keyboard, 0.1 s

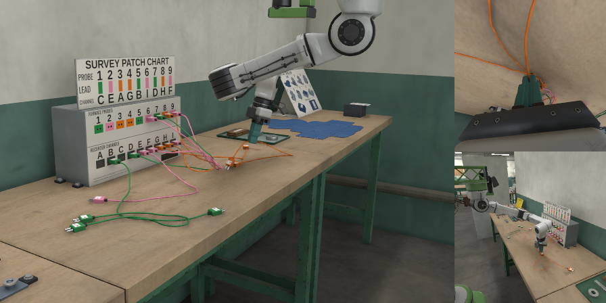R 99 355 1613, -24 97 -9, 37 0 -93, 3. Base. Camera 449, 1 24 97, 100 -2 0

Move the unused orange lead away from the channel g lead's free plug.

> a1 r12 x3
